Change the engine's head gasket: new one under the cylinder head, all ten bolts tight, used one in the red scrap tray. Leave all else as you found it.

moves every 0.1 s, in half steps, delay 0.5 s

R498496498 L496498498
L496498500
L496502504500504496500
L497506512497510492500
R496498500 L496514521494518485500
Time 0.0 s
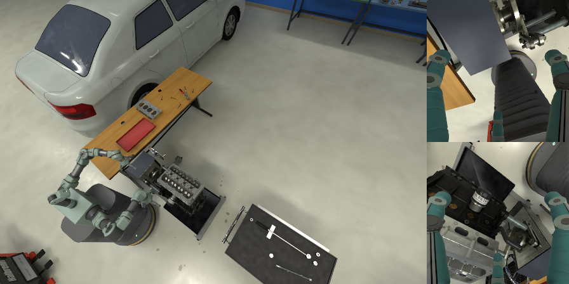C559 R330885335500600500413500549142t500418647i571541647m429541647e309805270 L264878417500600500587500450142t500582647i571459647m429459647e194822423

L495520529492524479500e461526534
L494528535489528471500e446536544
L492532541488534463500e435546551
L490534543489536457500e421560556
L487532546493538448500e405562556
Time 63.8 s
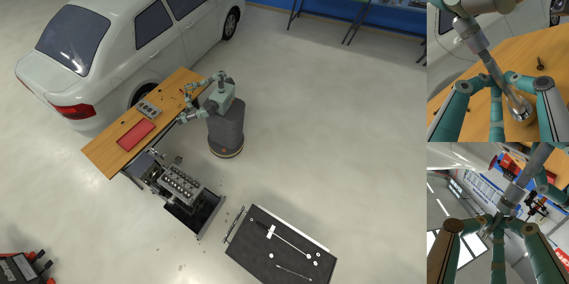C559 R378888675403500475525499403003t500484645i505504646m495504646e493895729 L374917675474505597597500526006t500518646i506495645m496495645e373891554

R502454498 Lt500502500i501499500m498499500
R502452498 Lt500502500i502499500m498499500
R502456500502500502500 L503496494t500503499i503499499m498499499
R504464502517500504500 L509494475t500512500i514493501m483492500
R505476508531502509500 L513494454i517492501m479491500
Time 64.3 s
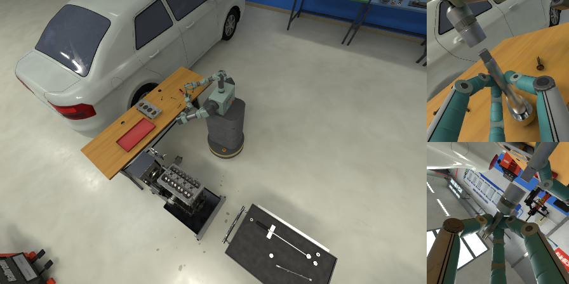C559 R378884675403500475525499403003t500484645i505504646m495504646e492892730 L374917675475505597597500526008t500520646i507494645m495494646e373891554

R505482514543504512500 L518492440t500506500i513494501m483493500
R505486514545506511500 L517492436t500499500m494498500
R507488513545506511500 L519492434t500495501m500500501
R507488513545506511500 L517492436502498498500
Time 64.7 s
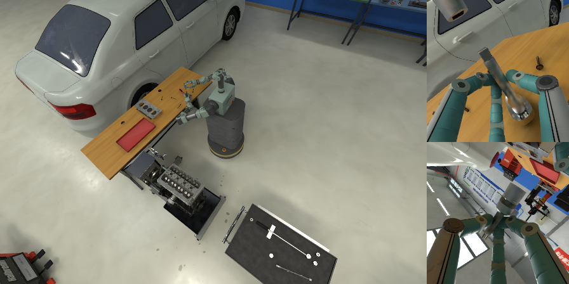C559 R378878675403500475525500403003t500484645i505504646m495504646e491888731 L374917675475505597597500525015t500524646i509493645m492492646e373891554

R506488515545506511500 L509482447503490490500t500498500
R506488515547506509500 L498468462504480477500
R506486515547504509500e503458510 L489456473505474469500
R508488515547504509500 L487452475504472465500
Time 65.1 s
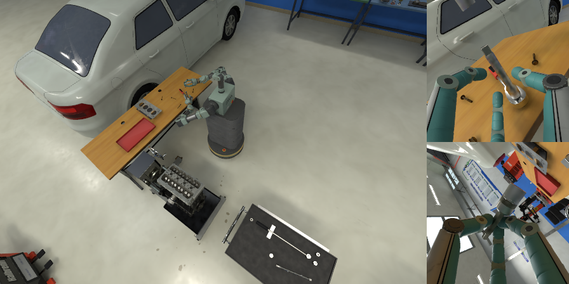C559 R378875678403500477522525406003t500484645i505504646m495504646e491882733 L377917665475505597597500525043t500531646i524486646m475485646e373891546

R508488515545506509500 L485452473504470465500
R507488513545506507500 L485452473506470465500
R505486514547506507500 L485452475506470465500
R505486514547506507500 L487452475506470465500
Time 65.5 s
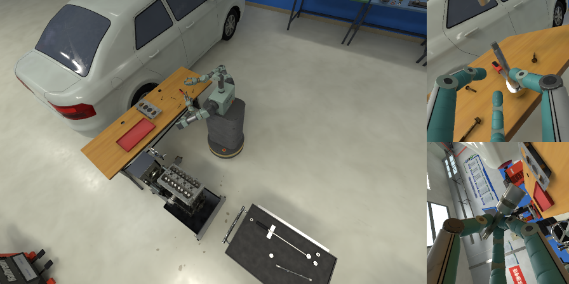C559 R379873681402500481516554417003t500484645i505504646m495504646e493876735 L377913656467507594593489534040t500528646i524486646m476486647e374890537

R505486514547506507500 L487452475504470465500
R507488513547506507500 L487452473504470465500
R508486515547504507500 L485452473504470465500
R508488515547504505500 L485452475506470465500
